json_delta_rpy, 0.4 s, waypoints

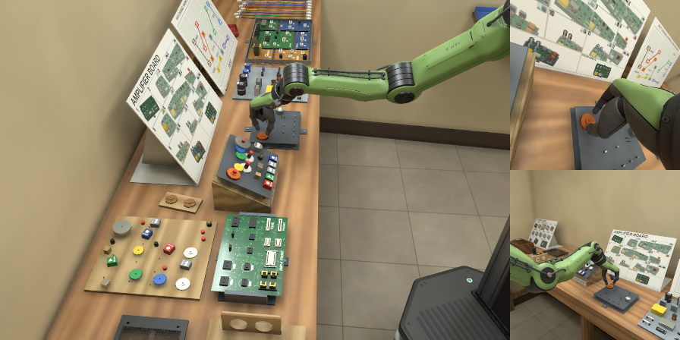R 588 -500 51, 0 0 -100, 53 -85 0, 13, tips 15 27 125, 15 66 125, 6 44 74, -10 40 66. Base. Camera 945 643 894, -21 -74 -64, -96 30 -2

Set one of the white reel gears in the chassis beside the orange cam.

{"arm": {"position": {"x": -4.8, "y": 24.1, "z": 50.9}, "rotation": {"roll": 0.0, "pitch": -0.1, "yaw": -1.1}, "grip": 0.08, "thumb": {"thumb_x": 0.1, "thumb_y": 2.3, "thumb_z": -0.4}, "index": {"index_x": 0.6, "index_y": -1.9, "index_z": -0.5}, "middle": {"middle_x": -0.1, "middle_y": 0.1, "middle_z": 0.2}, "ring": {"ring_x": 0.0, "ring_y": -0.2, "ring_z": 0.5}}, "base": {"forward": 0.1, "left": 0.0, "turn_left": 0.0}}
